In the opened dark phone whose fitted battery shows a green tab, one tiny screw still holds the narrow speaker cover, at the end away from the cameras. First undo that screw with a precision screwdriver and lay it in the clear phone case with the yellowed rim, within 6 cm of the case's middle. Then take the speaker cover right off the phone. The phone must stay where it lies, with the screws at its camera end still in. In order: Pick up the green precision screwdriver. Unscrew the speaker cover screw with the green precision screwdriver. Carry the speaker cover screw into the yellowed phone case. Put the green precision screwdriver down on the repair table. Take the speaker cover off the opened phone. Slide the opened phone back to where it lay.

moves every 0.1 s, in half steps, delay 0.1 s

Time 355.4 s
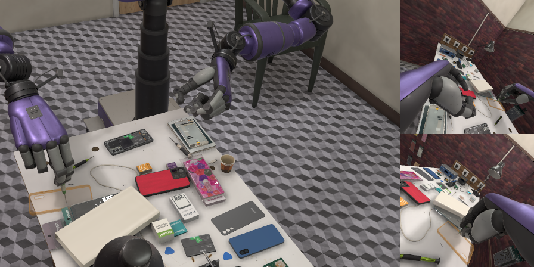C540 R419757501515597481554476420000t526570718i540592719m511597719r483575598l461574589e296665620 L505739570421538452448500586010t530444695i530391698m511424630r483430615l463432604e637720712

R499502502
hold
R499504502t499508498i500498499
Rt499509497m499492496
R499498502t499511497i500497499 L499498502
Rm499491496
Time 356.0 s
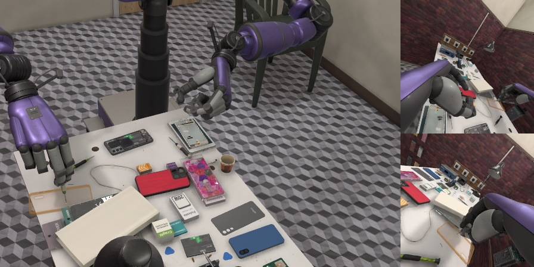C540 R419757500515597481554476420000t526570717i541591718m511596719r483575598l461574589e296665620 L505739570421538452448500586010t530444695i530391698m511424630r483430615l463432604e637720712

hold
hold
hold
hold
hold
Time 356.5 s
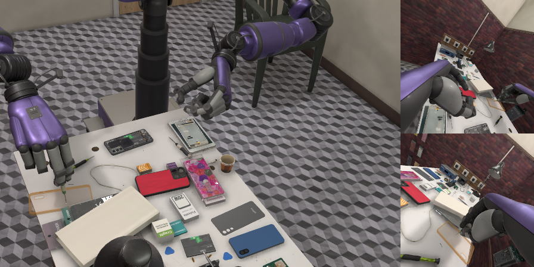C540 R419757500515597481555476420000t526570718i541591718m511596719r483575598l461574589e296665620 L505739569421538452448500586010t530444695i530391698m511424630r483430615l463432604e637720712

R499500504t499507498i499499500m500493497
R498502506
R496502509i499498499
R496502512t499509497m499492496
R494502515t499511496i499497498
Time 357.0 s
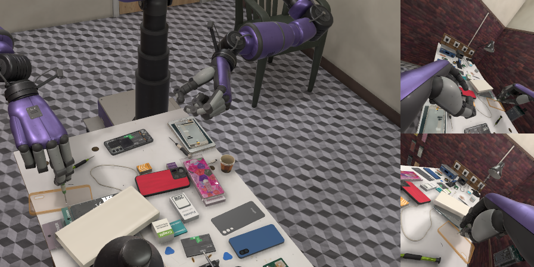C540 R419758501515597481554476420000t526570718i541591719m511597719r483575598l461574589e296665620 L505739569421538452448500586010t530444695i530391698m511424630r483430615l463432604e637720712

R493500520m499491496
R494494521t499510497m500492497
R496488519t498508498i500498500m500493497
R496480515t498509497i499497499m500492496
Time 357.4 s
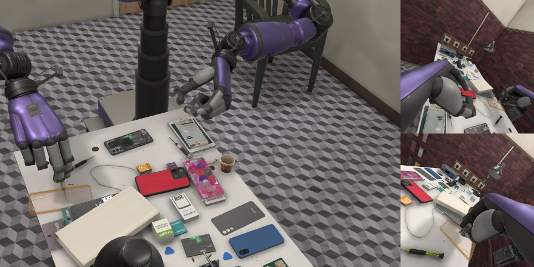C540 R417757505516597481554475420000t526570718i541592718m511596719r483575598l461574589e293666624 L505739569421537452448500586010t530444695i530391698m511424630r483430615l463432604e637720712

R497474510t499511497i499496499
R498480506t499511496
hold
hold
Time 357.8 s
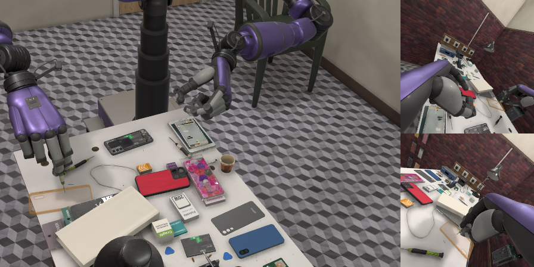C540 R417753507515597481554475420000t526570718i541591718m511596719r483575598l461574589e292666625 L505739570421537452448500586010t530444695i530391698m511424630r483430615l463432604e637720712

Rt498507498i500499499m500494497
hold
hold
hold
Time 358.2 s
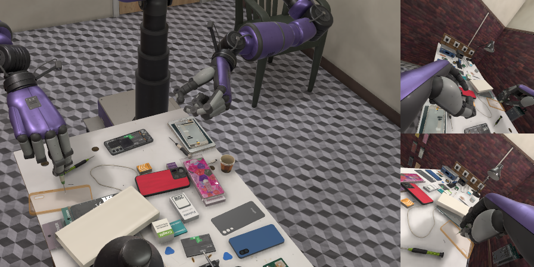C540 R417754507515597481555476420000t526570718i541592718m511596719r483575598l461574589e292666625 L505739569421538452448500586010t530444695i530391698m511424630r483430615l463432604e637720712

R499498502
Lt518491502i499490505m500499504r500500502
Lt556466498i498440512m497485550r499502523l500501508
Lt577436478i501393495m494415589r494461581l496492545
Lt562414453i515385469m496337558r485372585l479435577
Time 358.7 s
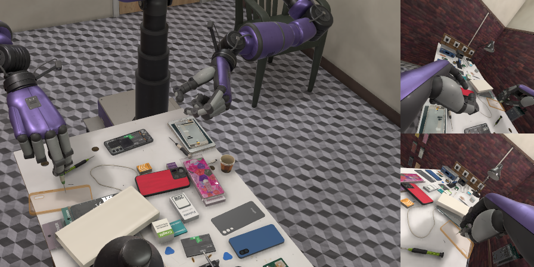C540 R417754507515597481554476420000t526570718i541592718m511596719r483575598l461574589e292666625 L505739569421537452448500586012t571423698i527350711m510419665r482433632l462434610e636721712

Lt516412439i515426463m500338498r487321522l474368545
Lt490440455i514470477m503406465r494373478l471369494
Lt487470472i506491491r501453473l482426467
Lt495498499i498509510m500505504r501497498
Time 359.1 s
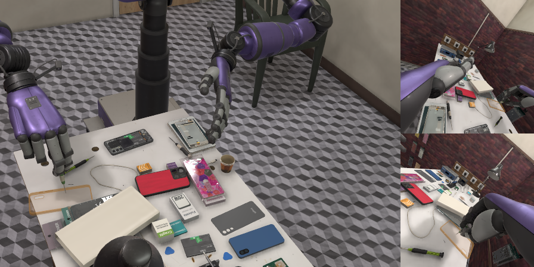C540 R417754507515597481555476420000t526570718i541592718m511596719r483575598l461574589e292666625 L505739569421537451448500585052t610328635i543253675m507246692r469262685l435309670e636721712

Rr500500499 Lt498523516i485560543m499566531r502535522l499507506
Rr501500499 Lt484548526i483618551m500649509r506614524l506559530
Rl500499500 Lt463567517i490639528m503660444r511660465l522624507
Lt442574495i499593504m505600413r510620418l527625449
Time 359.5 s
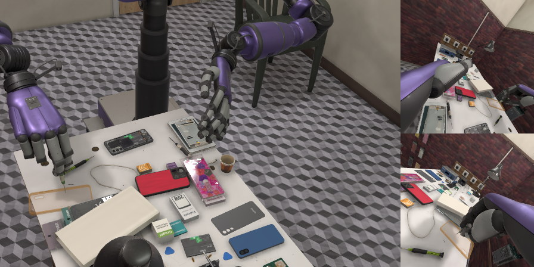C540 R417754507515597481554476420000t526570718i541592718m511596719r483575598l461574589e292666625 L505739570420538453449500586000t593356652i528342724m506363712r474344710l437330677e637720712

Lt456553488i502540495m503530439r506549417l515572428
Lt473530493i500508498l510517454
Lt491505494m500501494r500501488l504500484
Rr499501500 Lt497502498i500507498r500500497l502500493
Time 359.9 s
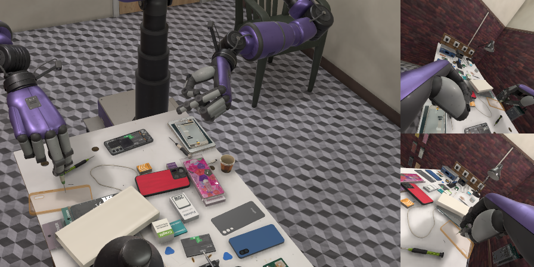C540 R417754507515597481555476420000t526570718i541592718m511596719r484575597l461573589e292666625 L505739570421538452449500586000t541420644i529408720m511424633r483430619l460432612e637720712

R497498500r500501500 L493498500496502495500t498502497i501505498
R497496498r499500500 L488498496492506487500
R496496495 L482496491487510480500
R496498492 L477496488486512475500
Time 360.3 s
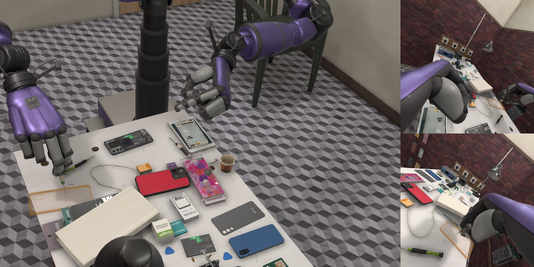C540 R417754506515597481554476420000t526570718i541592718m511596719r483576597l461573589e292666625 L504739569421540453450505587000t537423641i531419717m511424630r482430616l461432605e636719711

R496498492 L475498486485512474500i499497501e492462464
R495498494 L475496486485512474500e491462466
R495496494t498508497m499493496l501500500 L474498488486512472500e488466466
R496496492 L474496491484512471500e488464466
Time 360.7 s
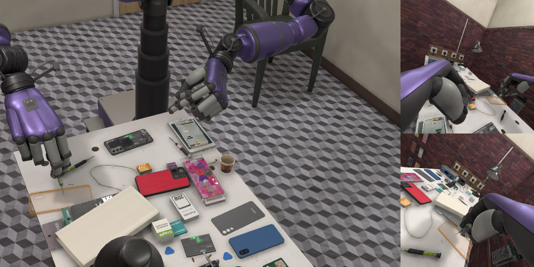C540 R416754504515597481555476420000t526570718i541592718m511596719r483575597l461573589e293665624 L498740565426551455464526589000t537424641i531419717m511424630r483430616l462432605e634710702

R494496491 L474496491483512472500e487464468
R494496491t498507498m500493498 L474496488485512474500
R495496494 L474496488485512474500
R495498494t498509497i499498499m500492496 L473498490485514474500
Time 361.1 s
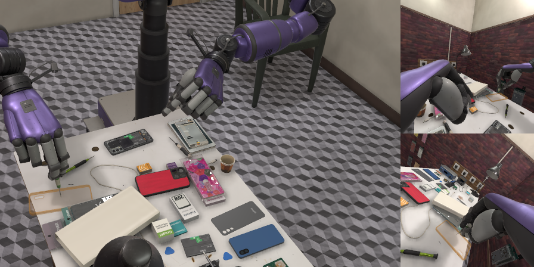C540 R415753502515597481555476420000t526570717i541592718m510596719r483575597l461573589e293665624 L494740562433559455478542588000t537424641i531419717m511424630r483430616l462432605e632704697

R493498492499500502500t498510497i499497499m500492496 L473498490485514474500
R493496492 L474496488485512474500
R495496494t498508498i500499500m500493497 L474498488485512474500e476458465
R496496492t498507498m500494497 L473496490485512474500e475458466
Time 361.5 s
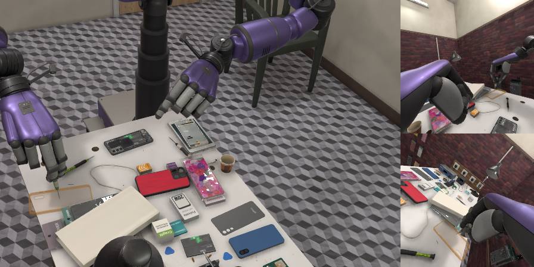C540 R414753500515597481555476420000t526570718i541591718m511596719r483575597l461573589e294665623 L488741559442567454499556583000t537424641i531419717m511424630r483430616l462432605e628694689

R496498492 L473498490485512474500e474462468
R495498494 L472498491485512474500e473464470
R493496492t498508497i499498499m499492496 L472498491486512472500e472466471
R494494491 L473496490485512474500e470468473
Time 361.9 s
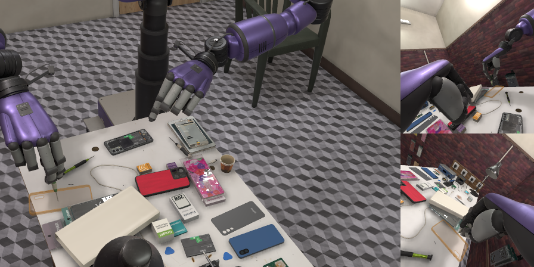C540 R413753498515597481555476420000t526570718i541592718m511597719r483575597l461573589e294665622 L483741556451572451517563575000t537424641i531419717m511424630r483430616l462432605e624686684

R495496494 L476498492485510476500
R496498495t498510497i499497499 L480500493488510479500
R497498498t498508498i500498500m500493497 L484498495490508483500
R497498498t498507498i500499500m500494497 L487496498494506488500
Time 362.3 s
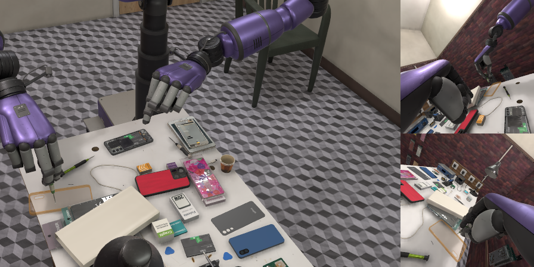C540 R412753496515597481555476420000t526570717i541592718m510596719r483575597l461573589e295665621 L478741553461575447536566566000t537424641i531419717m511424630r483430616l462432605e618678678

L493496500498502493500
hold
hold
hold
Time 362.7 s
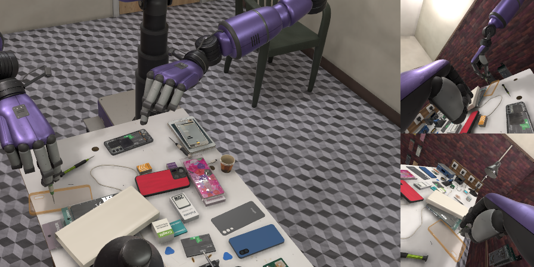C540 R412753495515597481555476420000t526570718i541592718m511597719r483575597l461573589e295665621 L477741553464576446542565563000t537424641i531419717m511424630r483430616l462432605e616674676

hold
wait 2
L496498502
hold
hold
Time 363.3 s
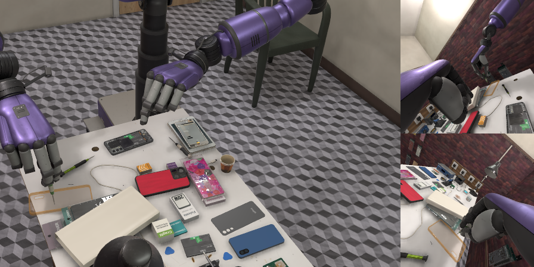C540 R412753495515597481555476420000t526570718i541592718m511597719r483575597l461573589e295665621 L476741553464576446542565563000t537424641i531419717m511424630r483430616l462432605e616674676

hold
R515492504 L500496503
R530486507
R547482510t498508497i499498499m500493497
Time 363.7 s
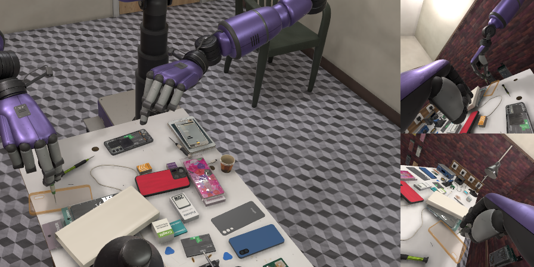C540 R415752496515597481555476420000t526570718i541592718m511597719r483575597l461573589e296664620 L477741553464576446542565563000t537424641i531419717m511424630r483430616l462432605e616674676

R554480511t498509497
R547482510t499510496i499497498m500492496
R534486508t499511497i499497499
Rm499491496
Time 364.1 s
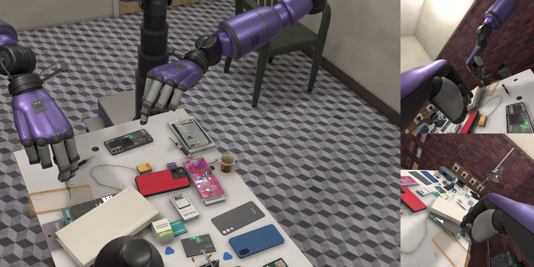C540 R424749497514597481555476420000t526570717i541592718m511596719r483575597l461573589e299664616 L477741553464576446541565563000t537424641i531419717m511424630r483430616l462432605e616674676

R503496502
hold
Rt498507497i500498499m500494497r499501500
R499498502501500498500
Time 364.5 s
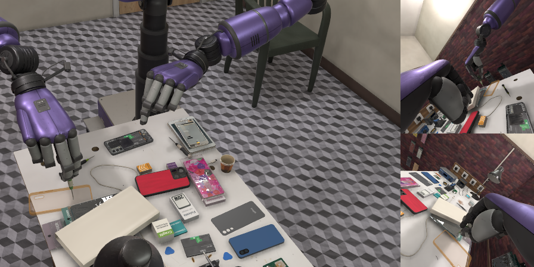C540 R426748497515597481555476420000t526570718i541592718m510596719r483575597l461573589e300663615 L477741553464576446542565563000t537424641i531419717m511424630r483430616l462432605e616674676

R496498492505500494500
R494496478511500488500t498507498
R490494467518500483500t498508498m500493497
R489494462520500480500t498510497i499498499m500492496
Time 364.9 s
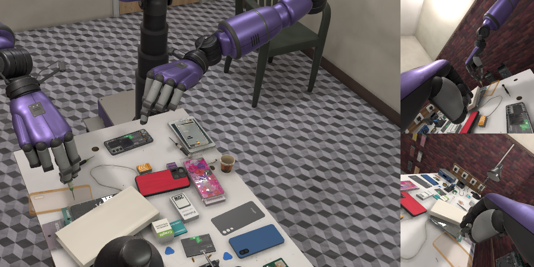C540 R425748494520597488554478419000t526570717i541591718m511596719r482576598l461573589e301663614 L477741553464576445541565563000t537424641i531419717m511424630r483430616l462432605e616674676

R490492463517500480500t499511496i499497499e536510462
R493494470512502484500e533516465
R493498482507504490500e530514470
R496494492502504494500
